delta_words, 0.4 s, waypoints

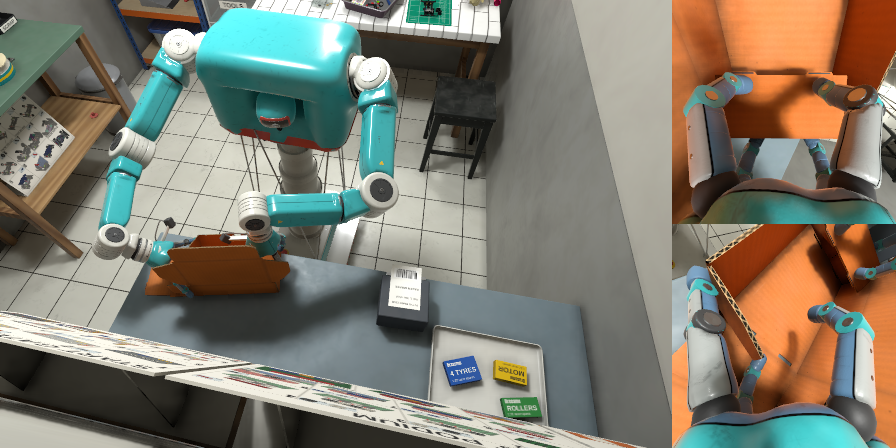R -388 925 473, 76 65 4, 10 -6 -99, 126, tips 0 -84 118, 40 0 123, 0 90 113, -38 0 123. L -193 901 479, -1 100 -1, -73 0 68, 73, tips 0 45 123, 48 0 122, 0 -41 123, -41 0 123. Base. Camera 1747, -1 84 55, 100 2 0

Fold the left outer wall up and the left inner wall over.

R down 7 away 2 tipaway 1t500500500i500500500m500494504r489500501 L right 5 down 15 tipaway 1 tipright 1 close 15t500495501i494500501m500499500r499500500
